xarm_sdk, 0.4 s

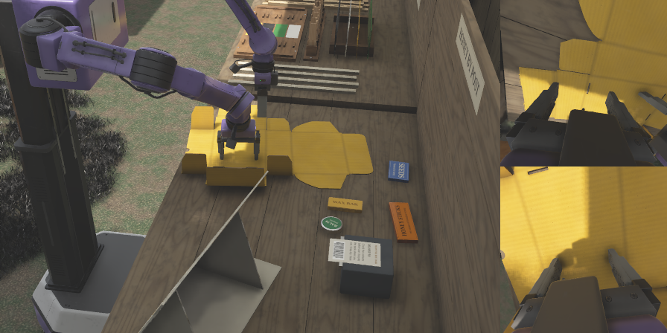R 494 -29 18, -3 24 -97, 99 13 0, 90. L 536 161 76, 1 -8 -100, 13 -99 8, 91. Base. Camera 750 -1527 1011, -12 82 -56, 99 15 0
right.set_servo_cartesian([494.5, -29.2, 17.7, 179.9, -14.2, 97.2])
right.set_gripper_position(817)
left.set_servo_cartesian([536.3, 160.8, 76.2, 175.2, 0.3, 7.3])
left.set_gripper_position(823)
base.move(0.0, 0.0, 0.0)

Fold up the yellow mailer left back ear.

right.set_servo_cartesian([493.8, -26.0, 3.7, 179.8, -14.9, 97.2])
left.set_servo_cartesian([582.8, 184.6, 26.5, 175.9, 0.2, 7.3])
